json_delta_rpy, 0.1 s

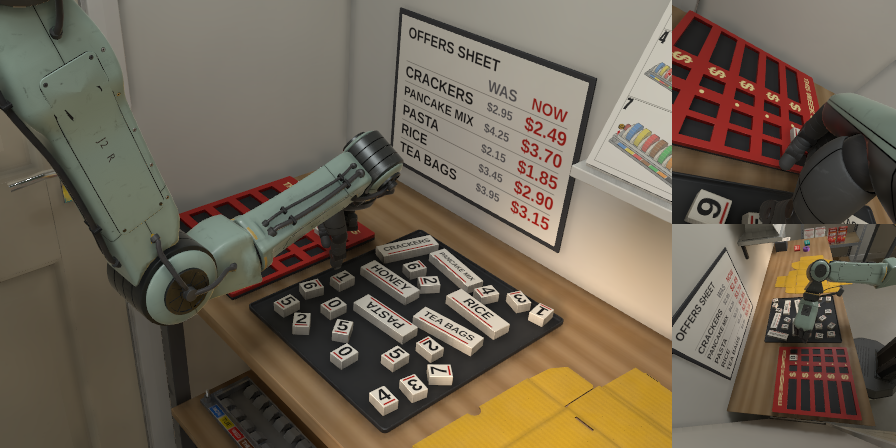R 490 299 58, 1 2 -100, 9 100 2, 23, tips 20 27 149, 20 86 150, 8 52 90, -14 49 80. Camera 100 -685 775, 32 78 -53, 93 -36 2

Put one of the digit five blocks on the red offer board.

{"arm": {"position": {"x": -7.6, "y": -27.1, "z": 0.1}, "rotation": {"roll": -0.1, "pitch": 0.0, "yaw": -5.1}}}
